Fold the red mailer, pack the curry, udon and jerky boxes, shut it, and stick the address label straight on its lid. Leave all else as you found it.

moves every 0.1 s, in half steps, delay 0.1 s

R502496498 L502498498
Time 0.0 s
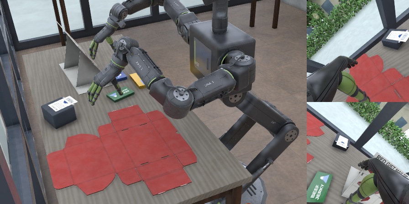C533 R426693669500600500406500466096t515488623i521606624m504606625r487607622l472604602e503644731 L440689558501600499594499534096t515512623i521394624m504394625r487393622l472396602e508670512

E508510
E526535
E548566
E563587
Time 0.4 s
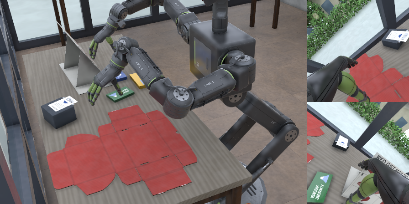C533 R426693668500600500406500466096t515488623i521606624m504606625r487607622l472604602e503644731 L440689558501600499594499534096t515512623i521394624m504394625r487393622l472396602e508670512

E562586
E546563
hold
hold
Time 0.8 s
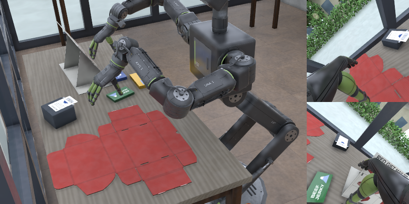C533 R426693668500600500406500466096t515488623i521606624m504606625r487607622l472604602e503644731 L440689558501600499594499534096t515512623i521394624m504394625r487393622l472396602e508670512

hold
hold
hold
hold
R503470499
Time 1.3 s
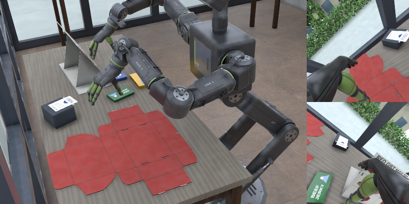C533 R426693668500600500406500466096t515488623i521606624m504606625r487607622l472604602e503644731 L440689558501600499594499534096t515512623i521394624m504394625r487393622l472396602e508670512

R503440499
R503424499
R503432499
R503458499
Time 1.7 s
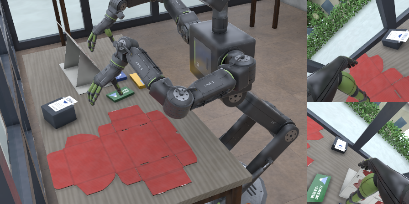C533 R426681669500600500406500466096t515488623i521606624m504606625r487607622l472604602e504640730 L440689558501600499594499534096t515512623i521394624m504394625r487393622l472396602e508670512

hold
hold
R503498499
hold
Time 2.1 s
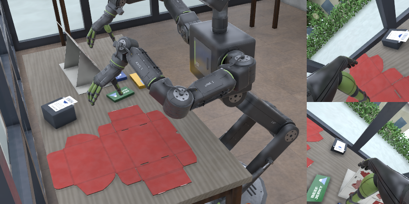C533 R426678669500600500406500466096t515488623i521606624m504606625r487607622l472604602e504637729 L440689558501600499594499534096t515512623i521394624m504394625r487393622l472396602e508670512

hold
R505496498
R505494498
hold
hold
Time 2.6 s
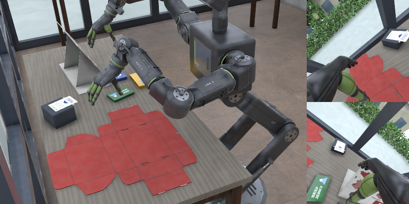C533 R426678668500600500406500466096t515488623i521606624m504606625r487607622l472604602e504637729 L440689558501600499594499534096t515512623i521394624m504394625r487393622l472396602e508670512

hold
R503494499 L503494499
R503484499e500488500 L504484499e500486500
R503466499e500472500 L504466499e499470502
R503450499e500458500 L503452499e499458502
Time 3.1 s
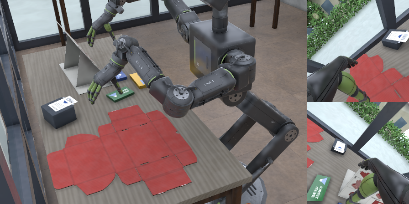C533 R426675668500600500406500466096t515488623i521606624m504606625r487607622l472604602e504636729 L440687558501600499594499534096t515512623i521394624m504394625r487393622l472396602e508669512

R503446499e501454498 L503446499e497452503
R503456499e500458500 L503456499e499458502
R503460499e499460502 L503460499e500462500
R503464499e499462502 L503466499e501464498
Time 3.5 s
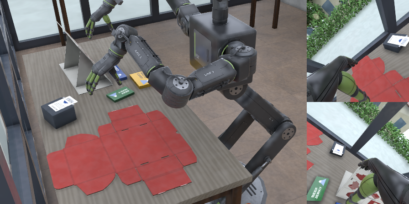C533 R426665668500600500406500466096t515488623i521606624m504606625r487607622l472604602e504627728 L440677558501600499594499534096t515512623i521394624m504394625r487393622l472396602e508659512

R503478499e499476502 L503480499e501476498
hold
hold
hold
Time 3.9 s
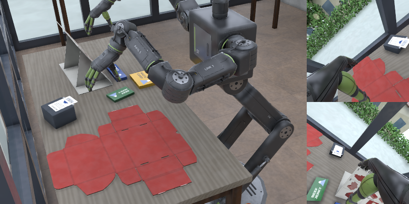C533 R426662668500600500406500466096t515488623i521606624m504606625r487607622l472604602e504621729 L440673558501600499594499534096t515512623i521394624m504394625r487393622l472396602e508654512

hold
hold
B496501500
B487504501
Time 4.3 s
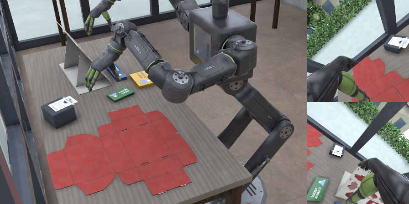C533 R426662668500600500406500466096t515488623i521606624m504606625r487607622l472604602e504622729 L440673558501600499594499534096t515512623i521394624m504394625r487393622l472396602e508654512

B475509502
B463513503
B453516504
B446517505
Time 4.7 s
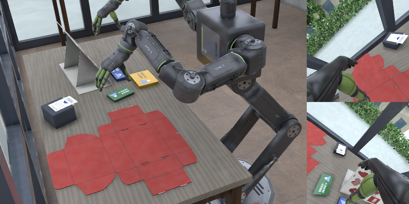C533 R438662668500600500406500465096t515488623i521606624m504606625r487607622l472604602e514622729 L453673557501600499594499534096t515512623i521394624m504394625r487393622l472396602e519654511

B442519505
B439520505
B440520505
B442519505
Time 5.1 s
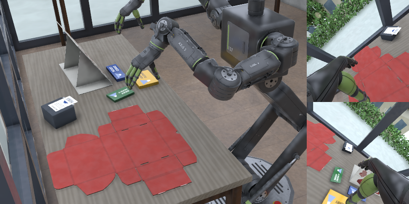C533 R465662667500600500407500464096t515488623i521606624m504606625r487607622l472604602e538622729 L481673556501600499593499536096t515512623i521394624m504394625r487393622l472396602e546654511

B447518504
R501498498 B454515504
B463512503
B475508502
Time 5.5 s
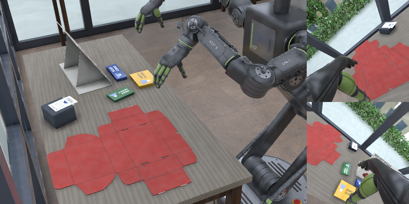C533 R488661666499600500407500463096t515488623i521606624m504606625r487607622l472604602e561621729 L506673556501600499593499537096t515512623i521394624m504394625r487393622l472396602e572654512

B487505501
hold
hold
hold
